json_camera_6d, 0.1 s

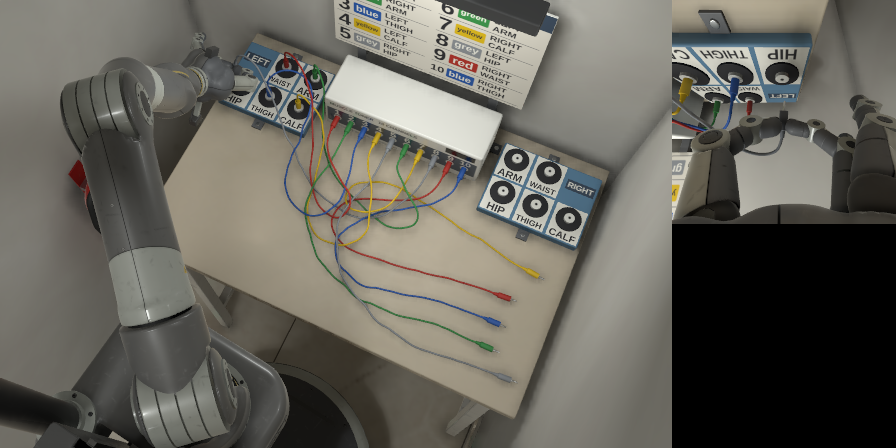R -222 -339 1603, 31 -34 89, -89 -43 14, 4, tips 0 -15 159, 30 95 177, 0 12 160, -30 95 176. Base. Camera 1470, -3 -36 -93
{"arm": {"position": [-0.222, -0.339, 1.603], "rotation": [-0.334, 0.835, 0.437, -0.891, -0.431, 0.143], "gripper": 0.004, "thumb": [0.000, -0.015, 0.159], "index": [0.030, 0.095, 0.177], "middle": [0.000, 0.012, 0.160], "ring": [-0.030, 0.095, 0.176]}, "base": [0.000, 0.000, 0.000]}

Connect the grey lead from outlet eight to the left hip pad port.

{"arm": {"position": [-0.220, -0.336, 1.619], "rotation": [-0.282, 0.850, 0.445, -0.901, -0.394, 0.181], "gripper": 0.000, "thumb": [0.000, 0.000, 0.148], "index": [0.030, 0.094, 0.177], "middle": [0.000, -0.010, 0.146], "ring": [-0.030, 0.094, 0.176]}, "base": [0.000, 0.000, 0.000]}
